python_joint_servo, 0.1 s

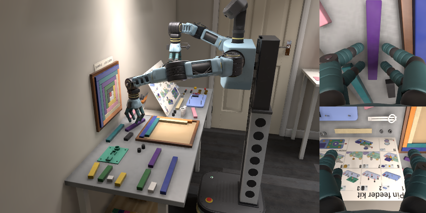R joints 112 26 -88 101 111 -97 -13, 409 -43 305, 0 0 -100, 0 100 0, 112, tips 19 -66 131, 19 66 131, -19 66 131, -19 -66 131. L joints 89 30 -113 61 101 -69 12, 585 235 41, 0 0 -100, -95 30 0, 28, tips 18 22 131, 19 -22 131, -19 -22 131, -19 22 131. Torso joints 696. Base. Camera 93 1489 675, 24 -89 -38, -97 -26 -1
right.servo_j([1.949, 0.450, -1.542, 1.760, 1.942, -1.693, -0.233])
right.gripper.move(0.112)
right.move_thumb(0.019, -0.066, 0.131)
right.move_index(0.019, 0.066, 0.131)
right.move_middle(-0.019, 0.066, 0.131)
right.move_ring(-0.019, -0.066, 0.131)
left.servo_j([1.554, 0.525, -1.980, 1.071, 1.768, -1.197, 0.207])
left.gripper.move(0.028)
left.move_thumb(0.018, 0.022, 0.131)
left.move_index(0.019, -0.022, 0.131)
left.move_middle(-0.019, -0.022, 0.131)
left.move_ring(-0.019, 0.022, 0.131)
torso.move(0.696)
base.move(0.000, 0.000, 0.000)

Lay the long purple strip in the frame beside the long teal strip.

left.servo_j([1.537, 0.520, -1.981, 1.061, 1.763, -1.183, 0.204])
left.move_thumb(0.018, 0.021, 0.131)
left.move_middle(-0.019, -0.021, 0.131)
